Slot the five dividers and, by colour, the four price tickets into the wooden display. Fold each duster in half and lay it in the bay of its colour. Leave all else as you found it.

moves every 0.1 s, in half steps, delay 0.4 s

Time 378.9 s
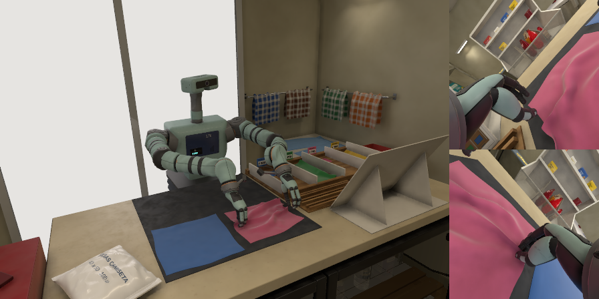C518 R511642488500600498538498408000t513535603i517547604m503547604e435597546 L560634502510597478463524590021t513479605i518441606m503449606e559604606

L502508496488500495500t500495499i500508499
L502508496490500496500t500494500i500507499
L504508496492500496500e494502498
L502508496494500498500t500496500
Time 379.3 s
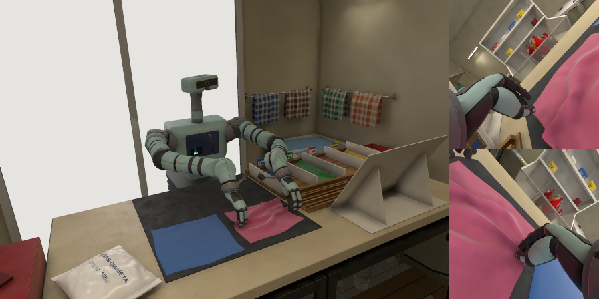C518 R511642488500600498538498408000t513535603i517547604m503547604e435597546 L562635499513594468464534587008t513473605i518450606m503456606e560607607

L500508500t500497500
L500512502498500500500t500492497i499506498m500503498
L500512502t501484493i498512495m501506497
L500512502t502482492i498513494m501506496
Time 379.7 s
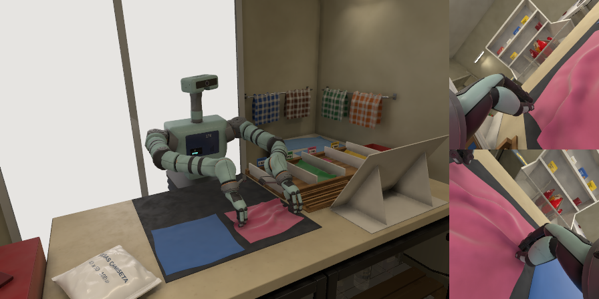C518 R511642488500600498538498408000t513535603i517547604m503547604e436597546 L563638497516591462465541584000t513468605i518457605m503458606e560609608

L500506502t501492497i500507497m500502499
L500500500t501499500i500503499m499500500
L502496496t501495498i498504498m500503499
L502496496t502484493i498512495m501506497
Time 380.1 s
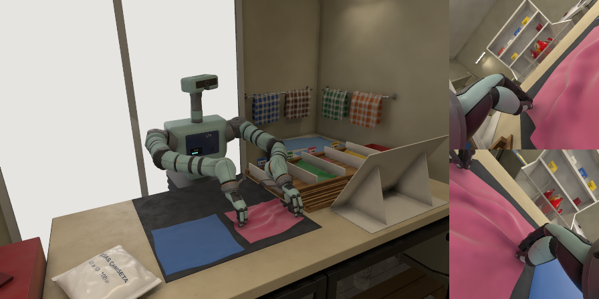C518 R511642488500600498538498408000t513535603i517547604m503547604e436597546 L563641497516591461465543584000t512464604i516458605m504460604e560610608

L504498494t504475487i498518491m501509495
L504496492
L504496492t504477488
L504496492
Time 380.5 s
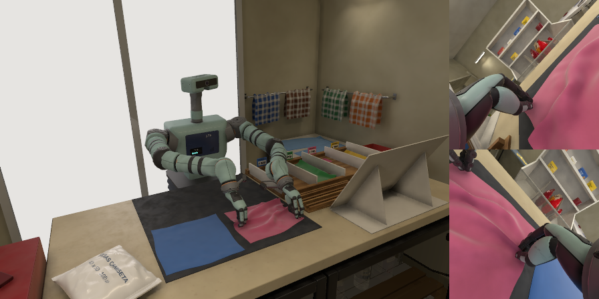C518 R511642488500600498538498408000t513535603i517547604m503547604e436597546 L563641496516591461465542584000t512465604i518458605m503460604e559611607

L506496492
L506496492
L504496492t503482491i498514493m500504497
L502496494t502490495i499509496m500501499
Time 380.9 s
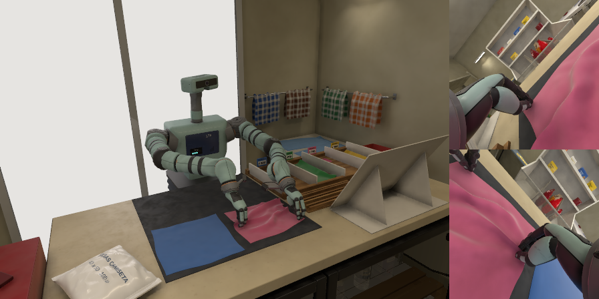C518 R511642488500600498538498408000t513535603i517547604m503547604e436597546 L565642493516591461465542584000t512462603i518459605m504462604e556610605

L504496496t501498498i500503499m499499500
L502496498t500502500i501500500m499498501
L502496500t500502500i500501500
L500496500
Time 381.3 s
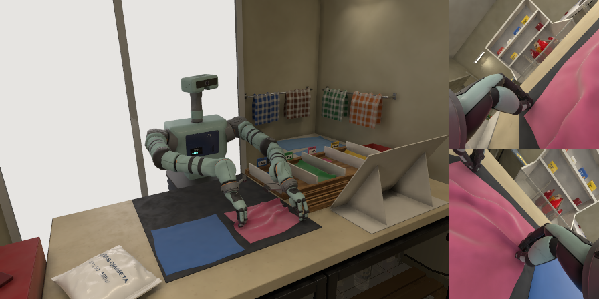C518 R511642488500600498538498408000t513535603i517547604m503547604e436597546 L566642490516591461465542584000t512462603i518460605m504461604e551608602

hold
L498496506
Lt500499499
Lm501500500
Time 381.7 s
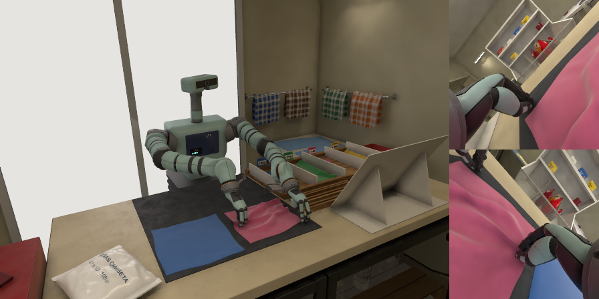C518 R511642488500600498538498408000t513535603i517547604m503547604e436597546 L567642489516591461465542584000t512465603i519459605m503459605e547607600

hold
Lt501498500m501501500
L498496510
hold
L498496510
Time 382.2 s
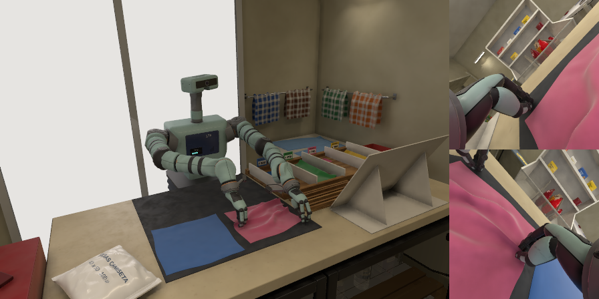C518 R511642488500600498538498408000t513535603i517547604m503547604e436597546 L568642488516591461465542584000t511465603i519459605m503459605e545607599

Li499502499
hold
hold
L495490514
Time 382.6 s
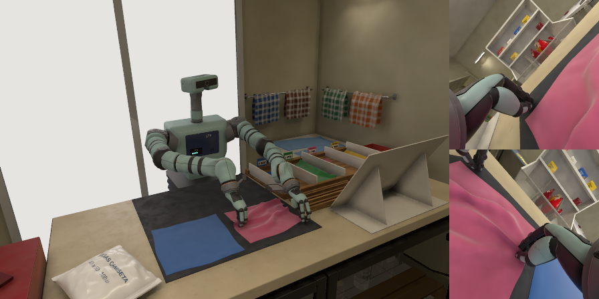C518 R511642488500600498538498408000t513535603i517547604m503547604e436597546 L568642489516591461465542584000t512465603i519458605m504459605e546607600

L491486522
L487488527
L483492531
L483498531
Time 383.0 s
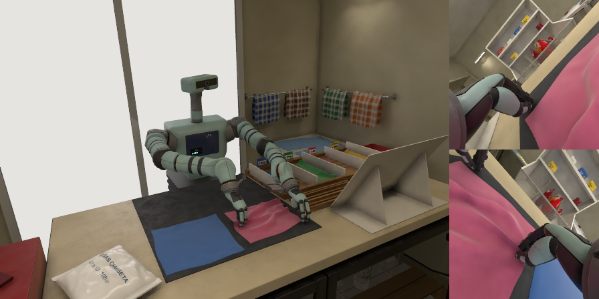C518 R511642488500600498538498408000t513535603i517547604m503547604e436597546 L567641489516591461465542584000t512465603i518458605m504459605e547607600

L485500527
L489504520
L496506510
L498508504
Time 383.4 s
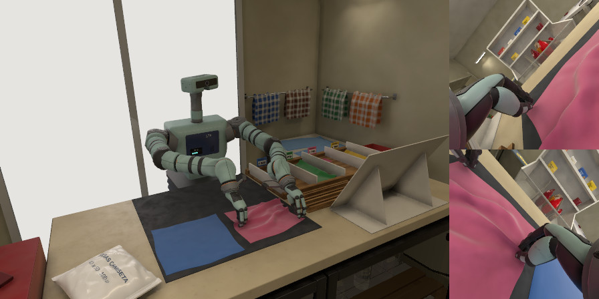C518 R511642488500600498538498408000t513535603i517547604m503547604e436597546 L565640494517590461465543584000t512465603i518458605m504459605e556609605

L498506502
L500502502t501494498i499505498m500504498
L502500498t503484494i498512495m500507497
L502500494t504476489i497518492m501510495
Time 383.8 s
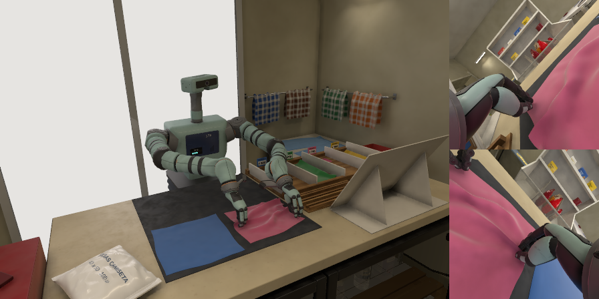C518 R511642488500600498538498408000t513535603i517547604m503547604e436597546 L563641497516590461465543584000t512465603i518458605m504459605e560611608

L502500494
L504498494i498517491
L504498494t505478489m502508496
L504500492
